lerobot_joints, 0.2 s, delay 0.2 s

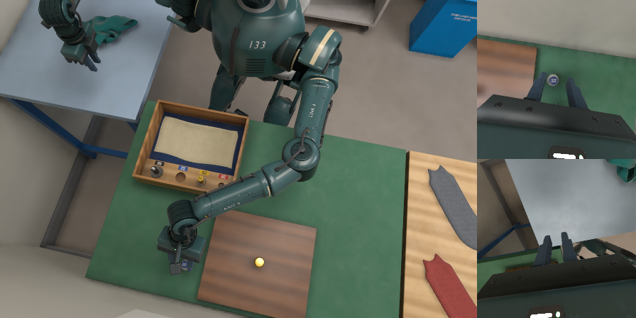R joints 114 80 -91 114 -77 109 -74, 357 -379 153, 0 0 -100, -94 -34 0, 20. L joints 98 19 -99 55 77 -71 -126, 701 179 87, 47 13 -87, 25 -97 -1, 40. Torso joints 254. Base. Camera 620 315 961, -27 -17 -95, -53 85 0
{"right_j1.pos": 113.8, "right_j2.pos": 79.7, "right_j3.pos": -90.6, "right_j4.pos": 114.0, "right_j5.pos": -76.5, "right_j6.pos": 109.0, "right_j7.pos": -73.6, "right_grip.pos": 18, "left_j1.pos": 98.3, "left_j2.pos": 19.1, "left_j3.pos": -99.3, "left_j4.pos": 55.4, "left_j5.pos": 76.6, "left_j6.pos": -71.0, "left_j7.pos": -125.9, "left_grip.pos": 36, "t1.pos": 254.3, "forward.pos": 0.0, "left.pos": 0.0, "turn_left.pos": 0.0}

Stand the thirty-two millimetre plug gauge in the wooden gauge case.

{"right_j1.pos": 113.8, "right_j2.pos": 79.7, "right_j3.pos": -90.5, "right_j4.pos": 113.9, "right_j5.pos": -76.4, "right_j6.pos": 109.1, "right_j7.pos": -73.5, "right_grip.pos": 18, "left_j1.pos": 98.4, "left_j2.pos": 19.2, "left_j3.pos": -102.0, "left_j4.pos": 55.9, "left_j5.pos": 77.7, "left_j6.pos": -69.0, "left_j7.pos": -124.9, "left_grip.pos": 36, "t1.pos": 253.6, "forward.pos": -0.1, "left.pos": 0.1, "turn_left.pos": 0.0}
